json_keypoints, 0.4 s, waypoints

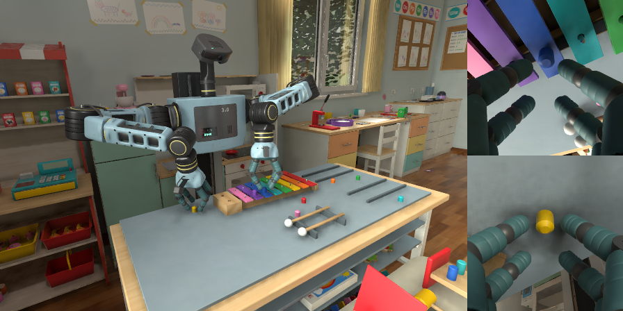R 363 -213 31, -19 18 -96, -70 -71 0, 25, tips 18 -20 131, 19 21 131, -19 20 131, -19 -21 132. L 463 -17 84, 11 -7 -99, 50 87 0, 20, tips 19 18 131, 19 -18 131, -19 -17 131, -19 17 131. Base. Camera 1058 -470 390, -83 48 -27, 51 86 -4
{"right": {"points": [385.5, -235.3, 146.6, 378.7, -197.3, 30.8, 347.0, -229.2, 30.9], "thumb": [18.2, -20.4, 131.3], "index": [18.6, 20.7, 131.3], "middle": [-18.6, 20.4, 130.7], "ring": [-18.6, -21.1, 131.5]}, "left": {"points": [449.2, -8.8, 202.6, 472.6, 0.3, 83.6, 452.9, -34.0, 83.7], "thumb": [18.6, 18.0, 131.3], "index": [18.6, -17.8, 131.0], "middle": [-18.6, -17.0, 130.9], "ring": [-18.6, 16.8, 130.7]}, "base": [0.0, 0.0, 0.000]}

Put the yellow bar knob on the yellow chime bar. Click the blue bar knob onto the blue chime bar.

{"right": {"points": [385.4, -235.1, 148.6, 369.9, -206.1, 32.8, 355.9, -220.4, 32.8], "thumb": [18.2, -11.4, 131.4], "index": [18.6, 11.2, 131.4], "middle": [-18.6, 11.3, 131.6], "ring": [-18.6, -11.5, 131.6]}, "left": {"points": [449.2, -8.8, 203.0, 469.2, -6.4, 84.1, 457.1, -27.3, 84.1], "thumb": [18.6, 8.6, 131.3], "index": [18.6, -9.8, 131.0], "middle": [-18.6, -9.5, 130.9], "ring": [-18.6, 8.5, 131.3]}}
